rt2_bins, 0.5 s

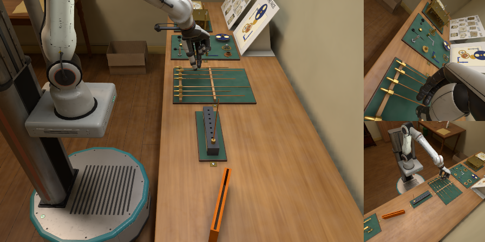R 552 230 99, 22 -24 -95, 26 95 -18, 9, tips 21 51 176, 34 82 179, 9 81 178, -14 57 94, -30 56 85. Base. Camera 497 -870 743, 0 74 -67, 100 1 1

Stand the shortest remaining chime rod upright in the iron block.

0 122 155 104 175 156 174 239 128 128 128 128 128 128 128 128 128 128 128 128 128 128 128 128 128 128
